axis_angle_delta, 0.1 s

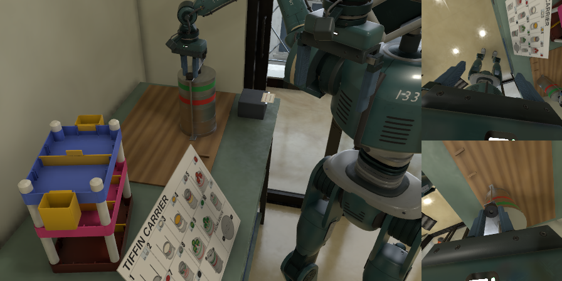R 124 -650 293, -1 -1 -100, 39 -92 0, 29. L 352 16 587, 0 0 -100, 0 -100 0, 110. Base. Camera 889 318 916, -53 -60 -60, -74 67 -1

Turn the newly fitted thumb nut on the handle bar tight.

right position: 0.1 0.0 0.3; rotation: -0.03 -0.01 -1.00 30.5; gripper: 2.5
left position: 0.0 0.1 0.0; rotation: -0.90 0.38 0.23 0.1
base: 0.0 0.0 0.0
